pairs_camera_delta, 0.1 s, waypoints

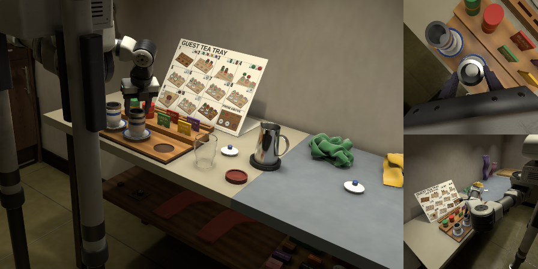R -214 -78 1321, -21 71 67, 91 -11 40, 55. Base. Camera 611, 7 -90 -42

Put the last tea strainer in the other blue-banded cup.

position x=-1 y=+10 z=+5 rotation rx=-0.1 ry=+0.2 rz=+0.0 grip=-10 | base forward=+0 left=-1 turn_left=+0.0
